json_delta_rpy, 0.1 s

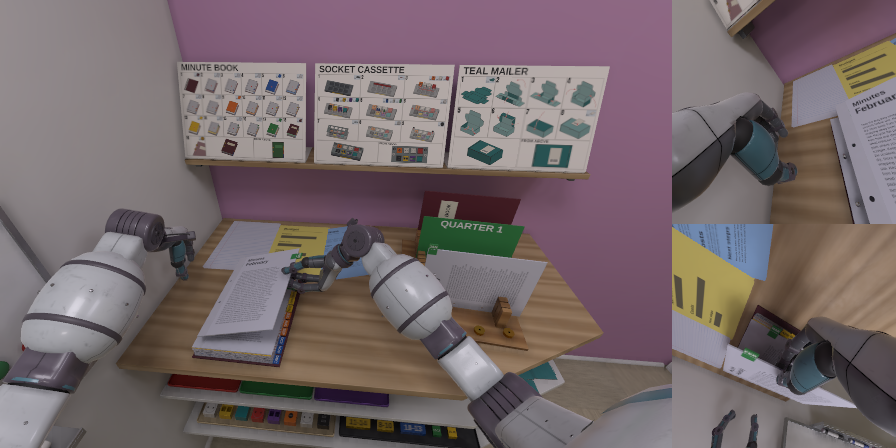R 753 -195 138, 53 84 -12, -12 -6 -99, 0, tips 21 49 153, 34 66 154, 9 68 154. L 896 64 157, 6 -2 -100, -98 20 -6, 52, tips 21 -22 153, 30 -94 154, 6 -94 154. Base. Head -26 34. Camera 125 -39 735, 75 -36 -56, -44 -90 0

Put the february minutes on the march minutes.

{"right": {"position": {"x": 1.5, "y": 5.4, "z": -6.3}, "rotation": {"roll": 0.6, "pitch": -0.1, "yaw": 0.0}}, "left": {"grip": 0.44}}
